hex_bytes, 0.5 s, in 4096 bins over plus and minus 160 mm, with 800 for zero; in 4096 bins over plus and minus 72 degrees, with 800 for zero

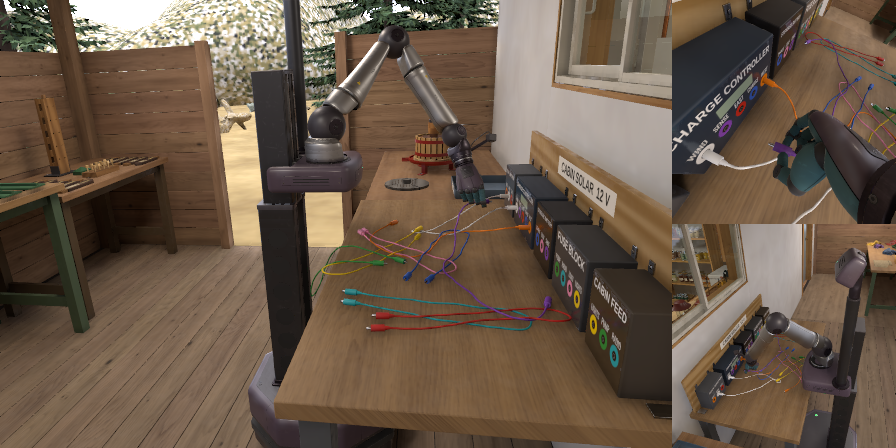R 437 431 1412, 36 92 15, -11 20 -97, 2, tips 18 35 106, 18 58 108, 6 45 63, -10 43 56, -22 42 51. Base. Camera 1309, -2 32 95, 100 5 0

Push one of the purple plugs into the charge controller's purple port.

82E7EF84F80380880FFFB7FC7D08187F6823817800800800800800800800800800800800800
